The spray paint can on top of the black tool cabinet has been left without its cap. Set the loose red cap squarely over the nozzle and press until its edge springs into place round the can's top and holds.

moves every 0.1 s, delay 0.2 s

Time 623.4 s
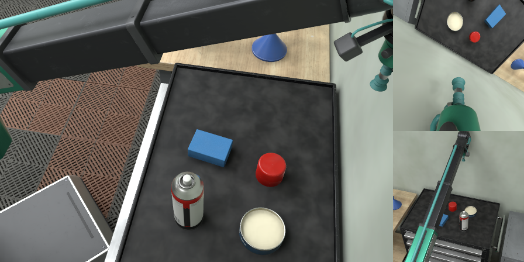C554 R566614353500600500443500582040e543575358

hold
R497507502
R492518506
R486530510
R482539514
R480544515
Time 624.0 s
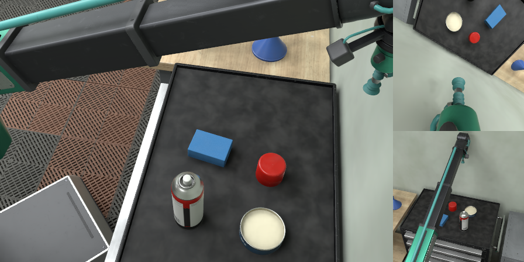C554 R564619355500600500443500582040e542578359

R479547515
R480546514
R481546514
R482548514
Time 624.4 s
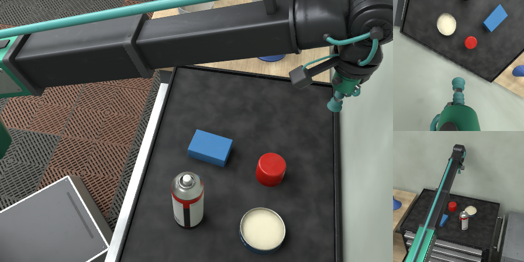C554 R556637361500600500443500582040e533595365

R482548513
R484547512
R484549512
R486550511
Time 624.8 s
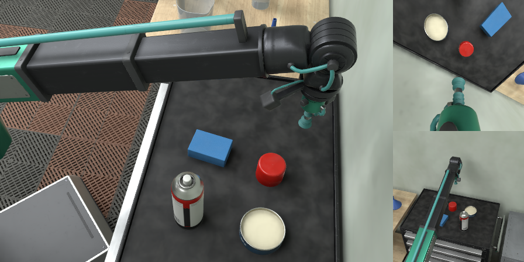C554 R548656366500600500443500582040e525612370

R487549509
R490546507
R493541505
R496532503
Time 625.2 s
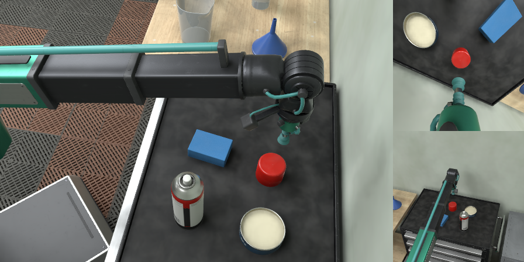C554 R542677371500600500443500582040e519631374

R498524501
R499514500
R500506500
hold
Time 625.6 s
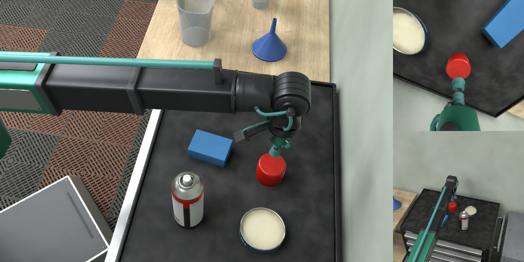C554 R541690372500600500443500582040e516643376

hold
R500502500
R501513500
R501524500500500500460
R501525501
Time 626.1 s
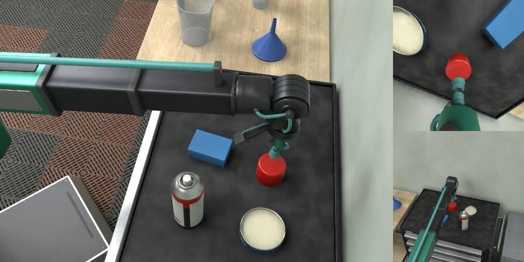C554 R541691372500600500443500582040e516645376

R500517501
R500511500
R500508500
R500504500
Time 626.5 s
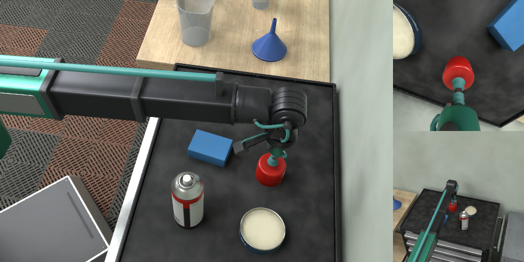C554 R541699372500600500443500582040e517652376

hold
hold
R500492500
R499480499
R497463498
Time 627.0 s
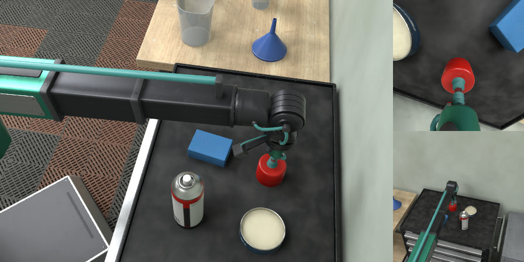C554 R541701372500600500443500582000e517654376

R495451497
R492446496
R488447493
R481450489
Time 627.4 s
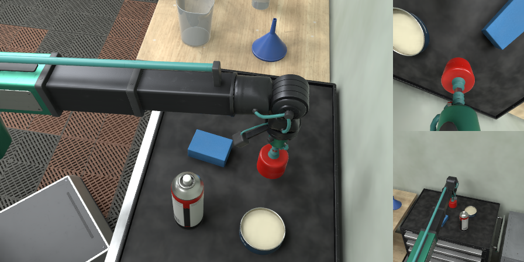C554 R540687371500600500443500582000e516642375

R475454486
R469459483
R464465480
R458473476
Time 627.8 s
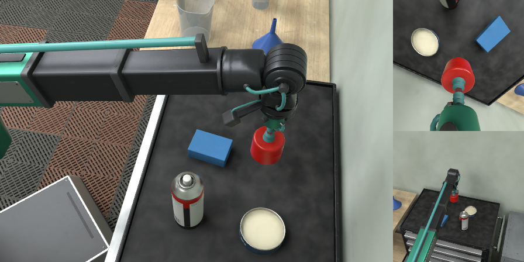C554 R533666367500600500443500582000e509624372

R455480475
R454487474
R454492474
R458496476
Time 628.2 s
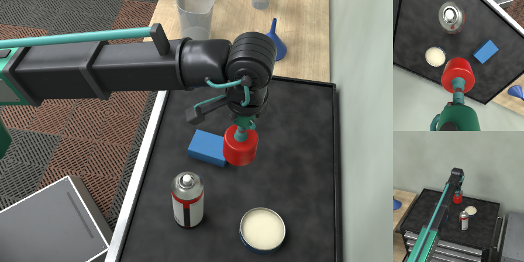C554 R516654358500600500443500582000e493614364

R463499479
R473501485
R481501489
R490500494
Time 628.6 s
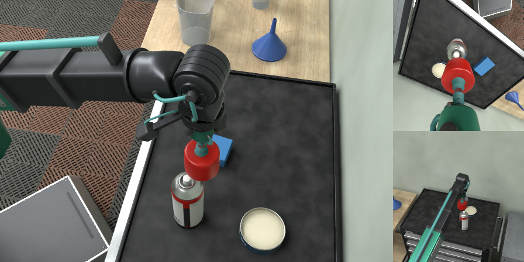C554 R498652348500600500443500582000e476612356

hold
hold
hold
R500510500
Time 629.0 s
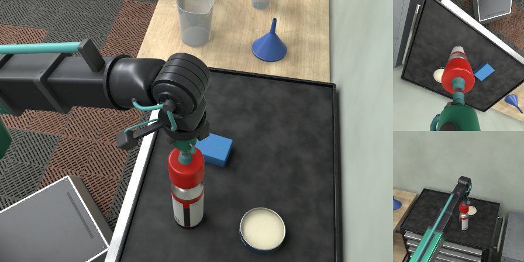C554 R493652345500600500443500582000e471613354

R500519499
R500521499
R500518500
R500515500
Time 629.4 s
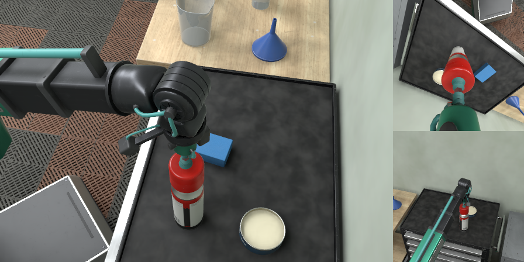C554 R493657345500600500443500582000e471616354

R500512500
R500509500
R500507500
R501507500
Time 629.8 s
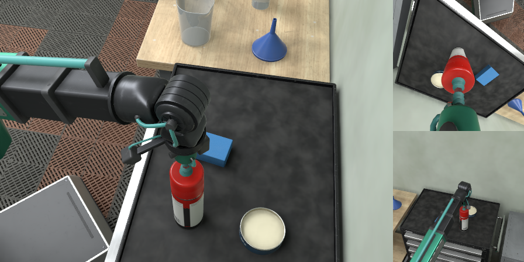C554 R493663345500600500443500582000e471622354

R501508500
R501510500
R500512500
R500513500
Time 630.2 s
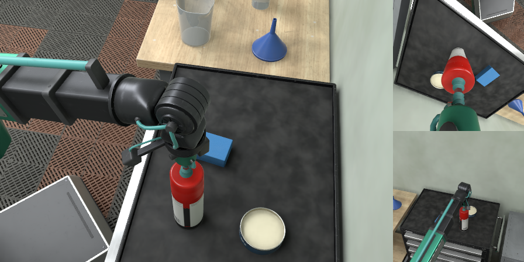C554 R493664345500600500443500582000e471623354

R501513500
hold
hold
R500509500
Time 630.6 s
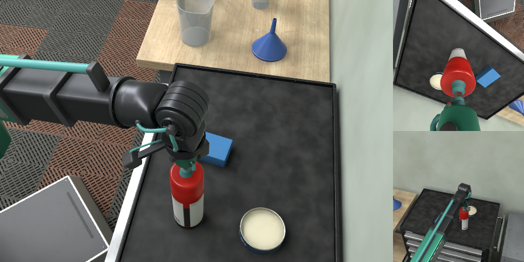C554 R493666345500600500443500582000e471625354

hold
R500508500
R501504500
R501500500
R500497500
R500495500
hold
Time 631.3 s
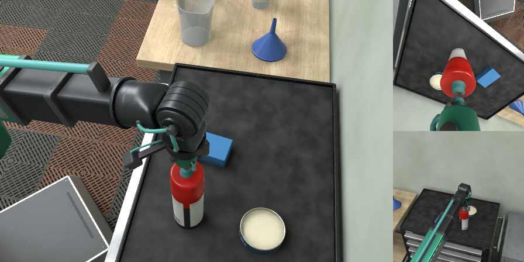C554 R493666345500600500443500582000e471625354

R500496501
hold
R500498500
hold
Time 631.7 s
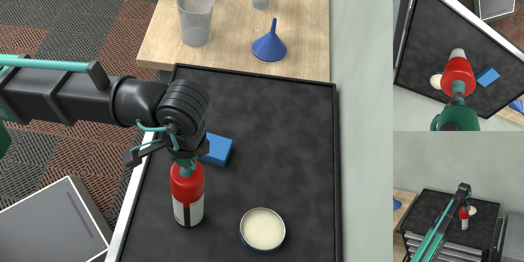C554 R493665345500600500443500582000e471624354

R500500500
R500503500
R500505500500500500530
hold
hold
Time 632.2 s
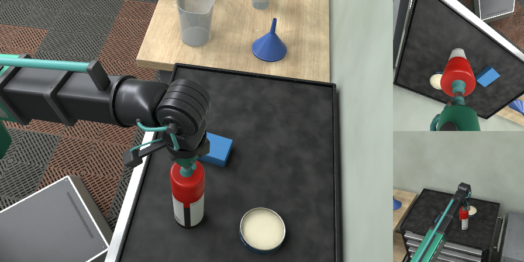C554 R493666345500600500443500582000e471624354

hold
hold
hold
hold
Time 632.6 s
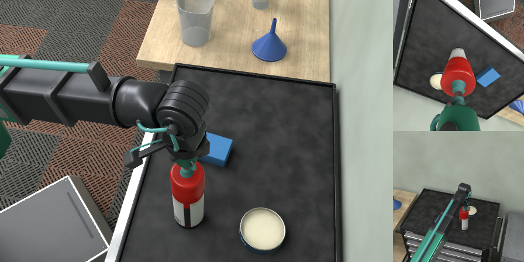C554 R493666345500600500443500582040e471624354

R500499500
R500492500
R500478500
R500465500
R499456500
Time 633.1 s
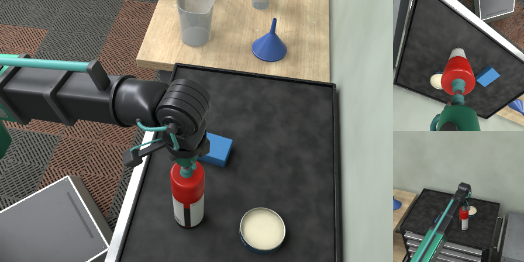C554 R493664345500600500443500582040e471623354

R500455500
R500464500
R500474500
R500487501
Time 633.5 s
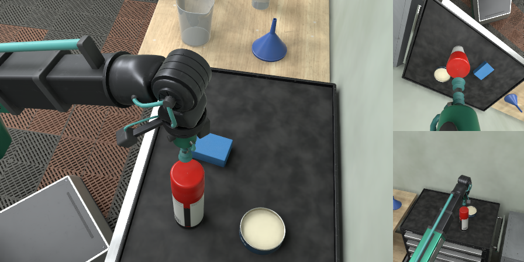C554 R493648345500600500443500582040e472609354

hold
R500500500
hold
hold
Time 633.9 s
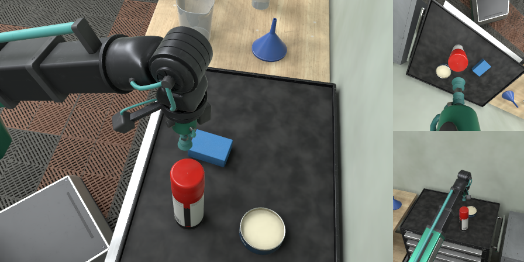C554 R493641346500600500443500582040e472603354

hold
hold
hold
hold
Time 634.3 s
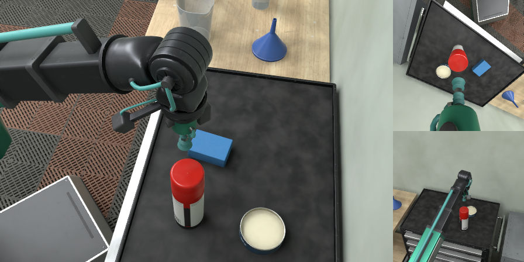C554 R493641345500600500443500582040e472603354

hold
hold
hold
hold
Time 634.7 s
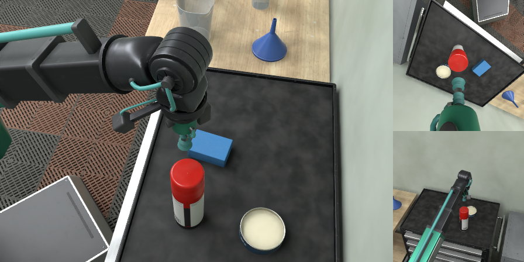C554 R493641345500600500443500582040e472603354

done
